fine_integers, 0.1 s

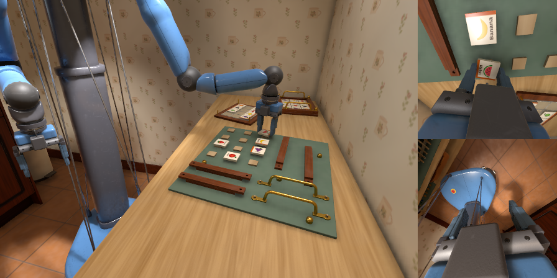R 160 -210 836, 0 0 -100, 0 -100 0, 94. L 415 539 837, 0 0 -100, -98 -22 0, 47. Base. Camera 945 -206 1233, -69 57 -44, 63 77 0
15952,-21007,83629,31411,5,0,9400,41458,53906,83745,-24459,19660,32,4728,0,0,0

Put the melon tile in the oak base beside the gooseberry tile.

15936,-21023,83627,31414,5,3,9400,40085,54172,85754,-25841,17833,38,4420,-1,-10,0
